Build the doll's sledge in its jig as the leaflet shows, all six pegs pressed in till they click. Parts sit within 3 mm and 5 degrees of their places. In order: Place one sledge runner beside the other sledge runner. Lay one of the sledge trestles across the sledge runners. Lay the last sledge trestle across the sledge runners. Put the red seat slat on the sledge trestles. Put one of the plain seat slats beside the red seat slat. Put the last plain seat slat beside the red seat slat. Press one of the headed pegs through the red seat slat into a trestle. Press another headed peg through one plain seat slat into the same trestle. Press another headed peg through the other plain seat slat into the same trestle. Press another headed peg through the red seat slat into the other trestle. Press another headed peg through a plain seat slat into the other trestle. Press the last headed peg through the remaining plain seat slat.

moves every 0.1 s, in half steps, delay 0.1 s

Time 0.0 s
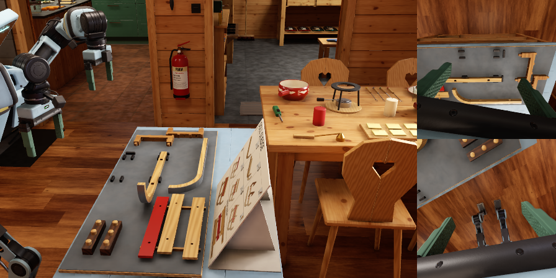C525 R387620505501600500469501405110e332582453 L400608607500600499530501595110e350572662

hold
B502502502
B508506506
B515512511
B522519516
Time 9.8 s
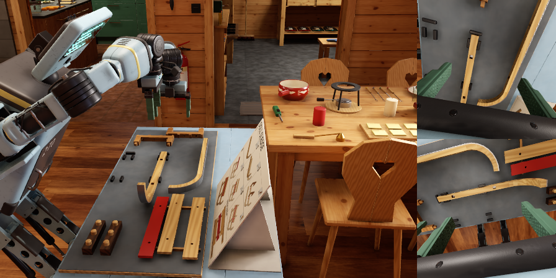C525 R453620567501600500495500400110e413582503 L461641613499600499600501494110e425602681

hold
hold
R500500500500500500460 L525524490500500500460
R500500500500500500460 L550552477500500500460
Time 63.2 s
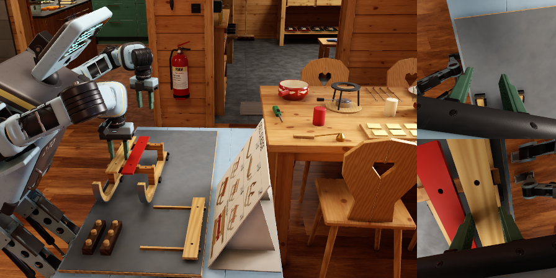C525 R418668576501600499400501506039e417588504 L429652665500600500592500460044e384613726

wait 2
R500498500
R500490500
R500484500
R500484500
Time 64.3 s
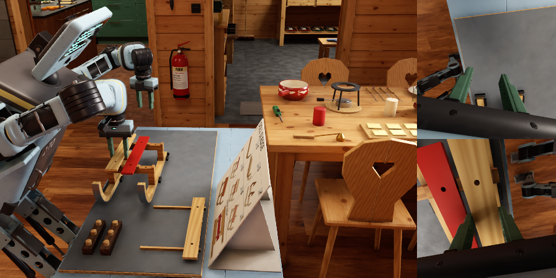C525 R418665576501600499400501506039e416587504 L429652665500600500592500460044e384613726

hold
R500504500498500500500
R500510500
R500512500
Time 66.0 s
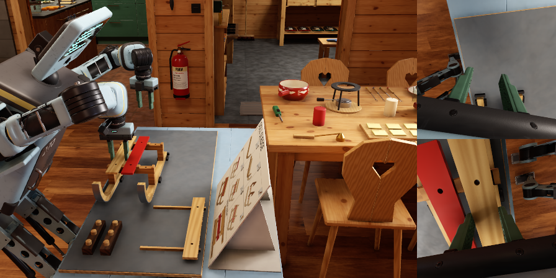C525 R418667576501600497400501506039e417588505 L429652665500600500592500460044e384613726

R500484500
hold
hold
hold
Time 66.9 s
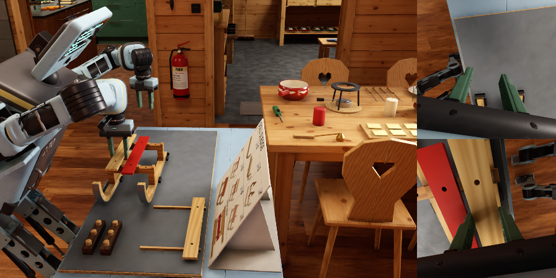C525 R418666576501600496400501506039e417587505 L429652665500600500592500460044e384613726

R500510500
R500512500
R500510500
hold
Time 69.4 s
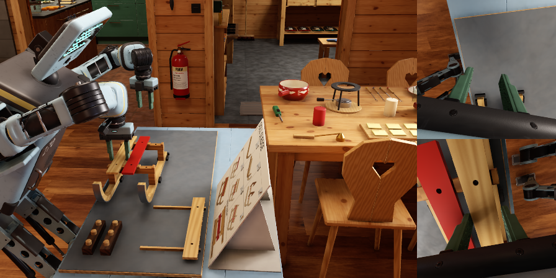C525 R418668576502600496400502506042e418589506 L429652665500600500592500460044e384613726

R498466500
R511450487e482478479
R529448465e476480458
R549462439e474496438
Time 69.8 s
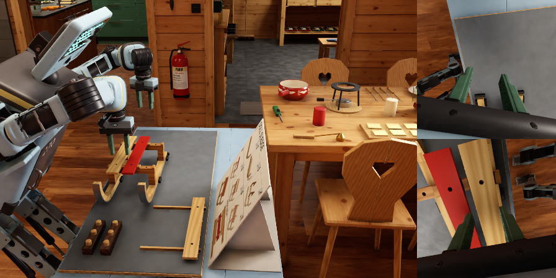C525 R421659573502600496400502506042e414585501 L429652665500600500592500460044e384613726

R565484420502500502500e475516426
R572498411
R572500409
R572502409
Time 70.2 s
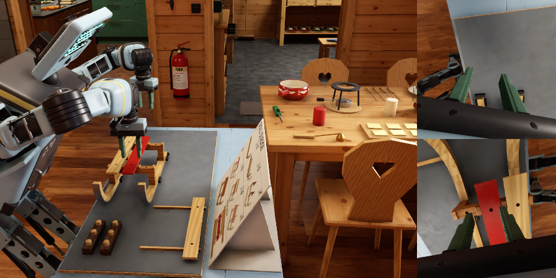C525 R436657555501600497400501506042e409590485 L429652665500600500592500460044e384613726

R574502409500500500500
R574502409e478520456
R574500407e481516466
R574500409502500498500e486516473
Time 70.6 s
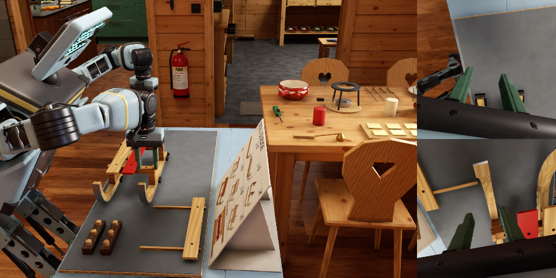C525 R453657535501600498400501506042e405595475 L429652665500600500592500460044e384613726

R574502411
R574502409
R574502409500500500500
R574506411
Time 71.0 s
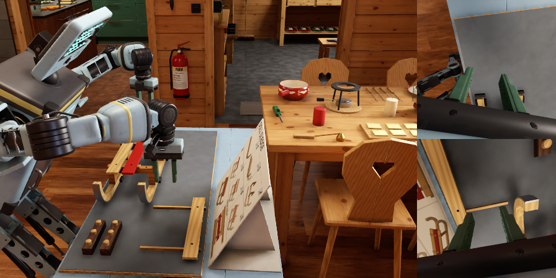C525 R469658515501600499400501506042e405600472 L429652665500600500592500460044e384613726

R573516413500500500500
R565534422
R554552435502500498500
R538562456
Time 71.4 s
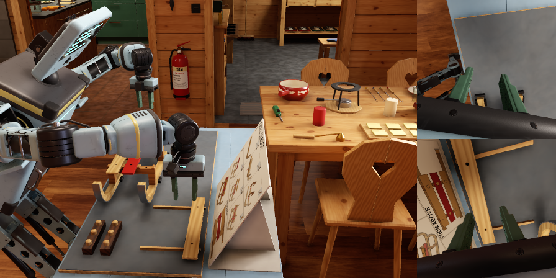C525 R483665498500600500400500506042e409607475 L429652665500600500592500460044e384613726

R522566476
R511562489e510524505
R506552495e506516503
R502532500
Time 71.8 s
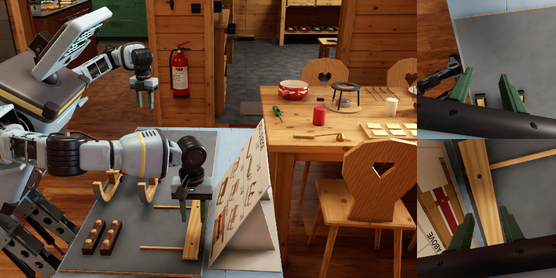C525 R486678494501600500400501506042e411612476 L429652665500600500592500460044e384613726

R500514502
hold
hold
R500518500500502502510
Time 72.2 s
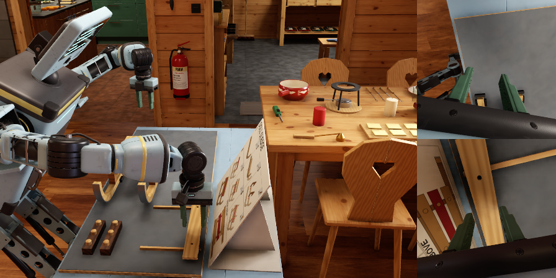C525 R486680494501600500400501506042e412613476 L429652665500600500592500460044e384613726

R498536498
R498538498500502500500
R500526498
R498516500
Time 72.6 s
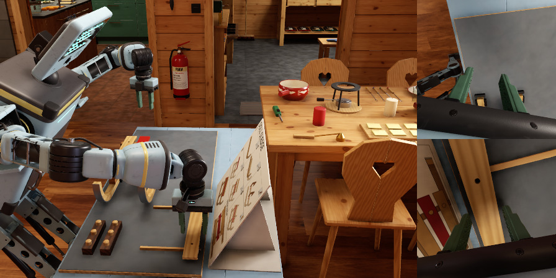C525 R486686493501600500400501507052e412617476 L429652665500600500592500460044e384613726

hold
R500500500
hold
R500500500500500500460
R500500500500500500460
R500500500500500500460
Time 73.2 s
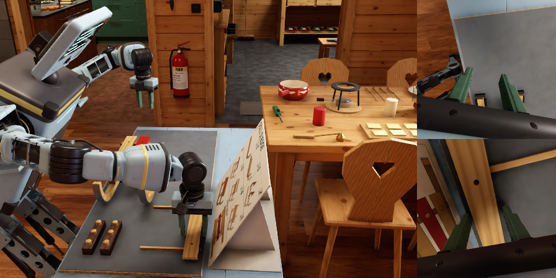C525 R486687493501600500400501507043e412617476 L429652665500600500592500460044e384613726

R500500500500500500460
R500496502
R500476504
R497454510
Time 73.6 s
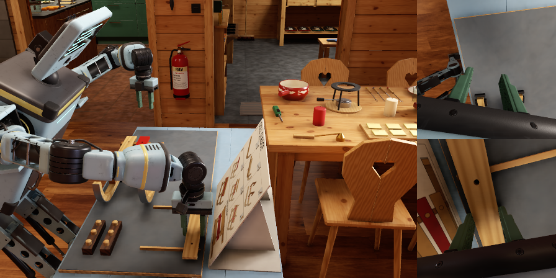C525 R486685494501600500400501507039e412616476 L429652665500600500592500460044e384613726

R481444540
R464446571
R452452591
R449458599e494464505
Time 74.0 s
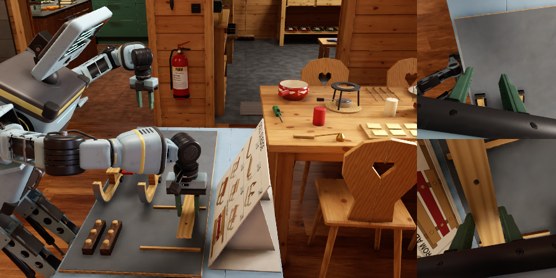C525 R479674507501600500400501507039e410609474 L429652665500600500592500460044e384613726

R447460605e501460516
R447460607
R447460605500498502500
R447460605
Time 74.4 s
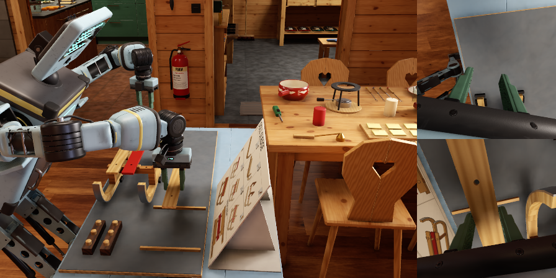C525 R467665530501600500400501507039e410601479 L429652665500600500592500460044e384613726

R447460605
R447460605e514462547
R447460603
R449462603
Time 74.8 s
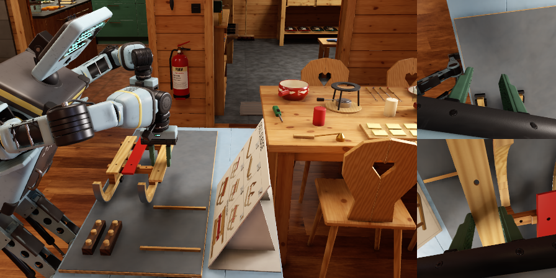C525 R455656553501600500400501507039e413594489 L429652665500600500592500460044e384613726

R451476599
R454492590
R466520571e517494551
R478544548500500500500
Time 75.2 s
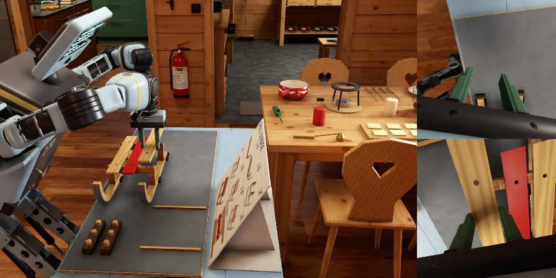C525 R446655572501600500400501506039e417590501 L429652665500600500592500460044e384613726

R488552523
R497546508
R500528502
R500508500
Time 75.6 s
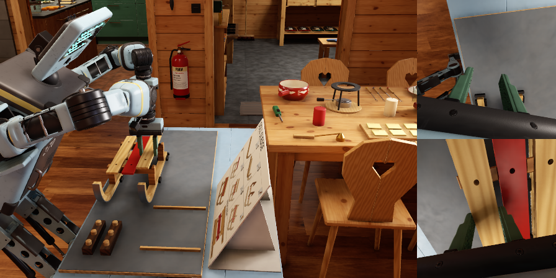C525 R444664575500600500400500506039e419594504 L429652665500600500592500460044e384613726

hold
hold
R502502498
R502506496502500500500
R502508498
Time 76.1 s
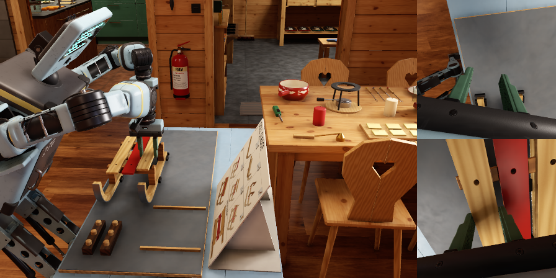C525 R444665575501600500400501506039e419594503 L429652665500600500592500460044e384613726

R502510498
R500510500
R500510500
R500510500
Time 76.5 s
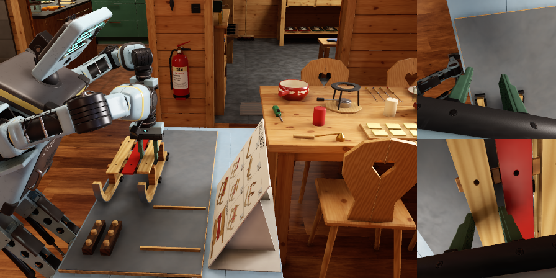C525 R445667574501600501400500506039e420595503 L429652665500600500592500460044e384613726

R500510500
hold
hold
R500502500500500502510
R500502500500500502503
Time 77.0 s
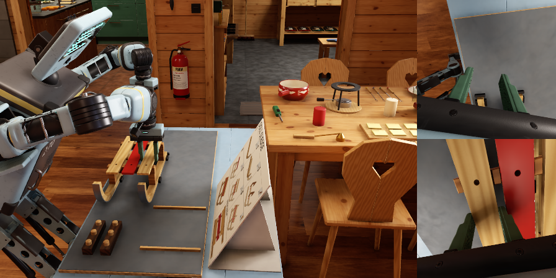C525 R445668574501600501400500506039e420596503 L429652665500600500592500460044e384613726

R500502500500500500500
R498484500
R500460498
R494446474
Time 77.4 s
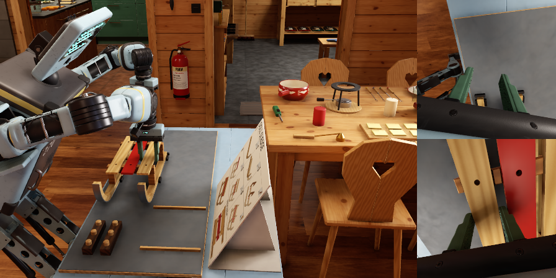C525 R444666574500600501400500506042e419595503 L429652665500600500592500460044e384613726

R487448441e467470445
R478464410e455478420
R472484390
R471496378
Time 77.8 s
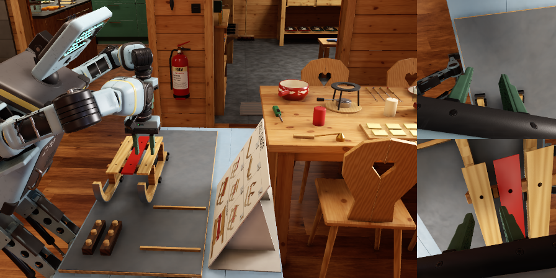C525 R441657560500600501400500506042e411591486 L429652665500600500592500460044e384613726

R471496376498500500500
R471498378e423518404
R471498380e416522409
R471502380e416546413
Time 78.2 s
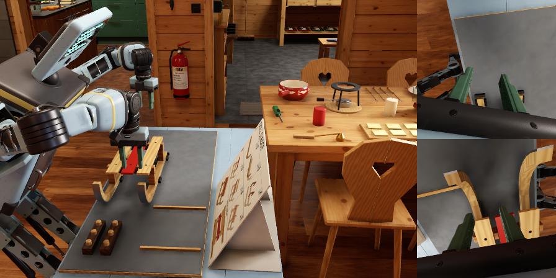C525 R435656533501600501400501506042e394595464 L429652665500600500592500460044e384613726

R471510380e415560421
R474528390e418554437
R478548406498500500500
R484562433
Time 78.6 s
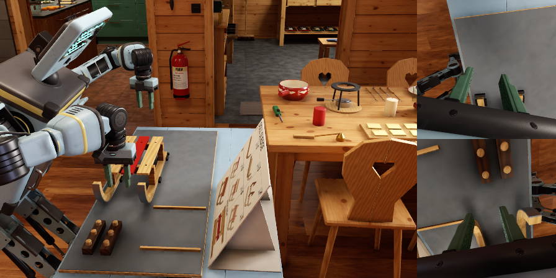C525 R430660509501600501400501507042e377607449 L429652665500600500592500460044e384613726

R490570459
R496564480
R497552492
R498532498
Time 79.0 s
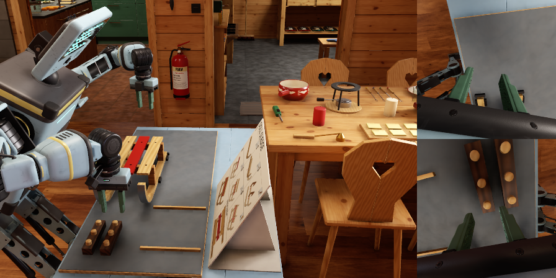C525 R428674501500600500400500506042e373614447 L429652665500600500592500460044e384613726

R500512500
hold
hold
R500514502500500500486
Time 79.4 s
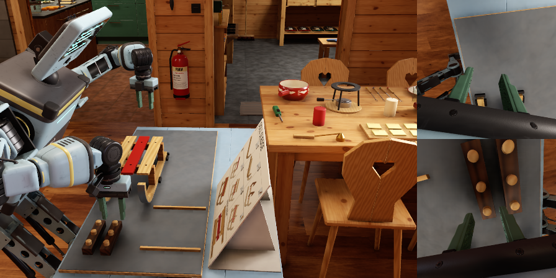C525 R428677501501600500400501507042e373615447 L429652665500600500592500460044e384613726

R498526504
R498528504
R500520502
R500510500
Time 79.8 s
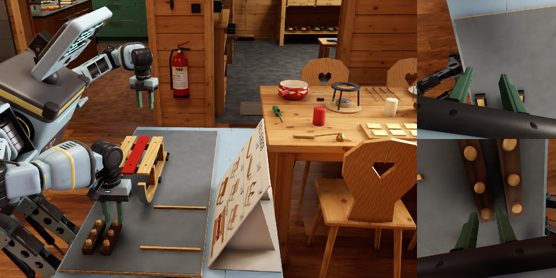C525 R427682501500600500400500506028e374616447 L429652665500600500592500460044e384613726

R500504500
hold
hold
R500498500500500500472
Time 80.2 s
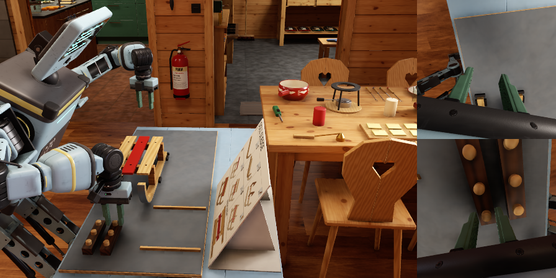C525 R427683501500600500400501506028e374616447 L429652665500600500592500460044e384613726

hold
R500500500
hold
R500496500
